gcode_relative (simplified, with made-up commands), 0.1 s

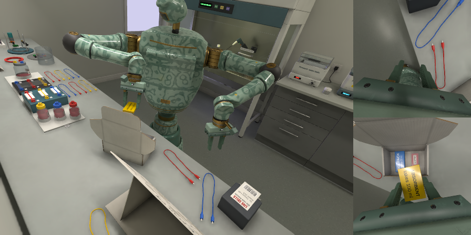R 366 -140 216, 31 0 -95, -1 -100 0, 54. L 464 294 133, 12 6 -99, 38 -93 -1, 43. Base. Camera 1143 125 705, -83 -4 -55, -13 98 13

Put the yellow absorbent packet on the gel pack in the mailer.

T1 G91 G1 X0.0 Y0.0 Z0.0 A0.0 B0.0 C0.0 S51.2
M100 (base) -10.0 -3.2 -2.7
